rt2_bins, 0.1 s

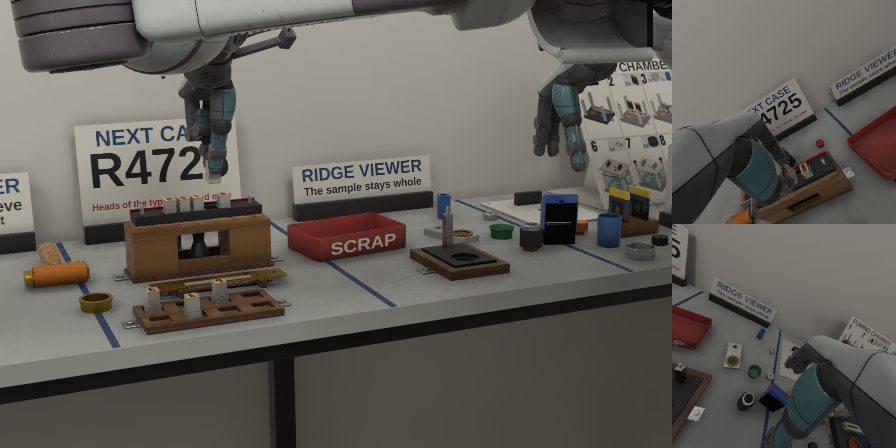R 601 10 961, 0 0 -100, 100 0 0, 119, tips 21 -14 152, 30 130 154, 6 130 155. L 600 558 975, 4 0 -100, -96 -29 -4, 4, tips 21 -41 153, 24 -75 154, 9 -56 78. Base. Camera -892 608 1240, 96 -15 -24, -16 -99 -1

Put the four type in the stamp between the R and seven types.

0 128 128 128 128 128 128 0 128 128 128 128 128 128 128 128 128 132 128 121 128 128 128 255 128 128 128 128 128 128 128 128 128 128 128 128
